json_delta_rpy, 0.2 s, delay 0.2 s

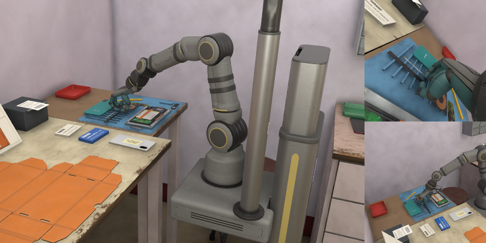R 507 -109 11, 3 1 -100, 100 -6 3, 5, tips 14 27 91, 15 52 92, 5 36 62. Base. Camera -214 1134 581, 32 -86 -39, -93 -36 3

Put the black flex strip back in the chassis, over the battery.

{}
